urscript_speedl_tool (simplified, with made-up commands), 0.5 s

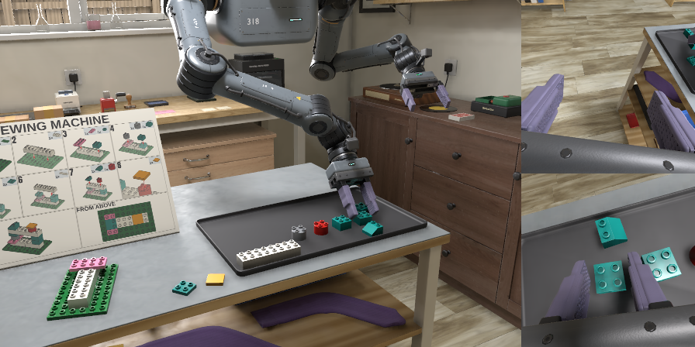R 222 436 1006, 23 72 -65, -94 0 -34, 44. L 489 269 1392, 10 51 -85, -100 5 -8, 94. Base. Camera 471, -1 32 95, 100 3 0

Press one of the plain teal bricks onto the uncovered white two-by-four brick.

right: speedl(in_tool([-0.008, 0.000, 0.010, 0.00, 0.00, 0.00]), a=5)
right: rq_move(245)
left: speedl(in_tool([0.000, 0.000, 0.000, 0.00, 0.00, 0.00]), a=5)
left: rq_move(0)
set_base([0.000, 0.000, 0.000])
